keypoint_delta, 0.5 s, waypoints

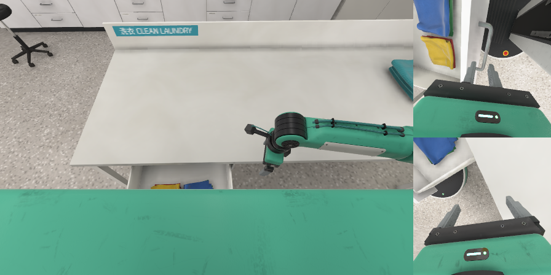R 211 578 247, 0 100 6, 27 -6 96, 110. L -124 706 -77, -1 98 21, 2 21 -98, 29. Base. Head 0 60. Camera 1493, 0 87 50, 100 0 0

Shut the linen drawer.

R530493516492498500507501496 L499536490501501508501497507 B500499500 E500499
